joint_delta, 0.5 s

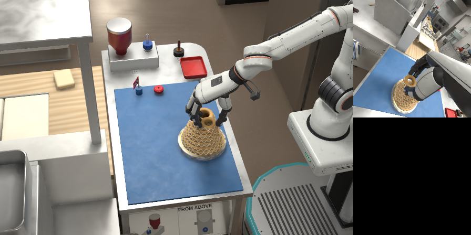R joints -14 -6 108 -36 53 23, 598 91 1119, 2 0 -100, 98 -22 2, 44, tips 22 33 176, 30 97 178, 5 98 178, -18 92 173, -39 95 155. Torso joints 472. Base. Camera 1013 1255 2384, -18 -68 -71, -97 24 1

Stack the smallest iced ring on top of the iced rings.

R590478539553458429485t501517497i500490498m500494498l500501500 B500500500
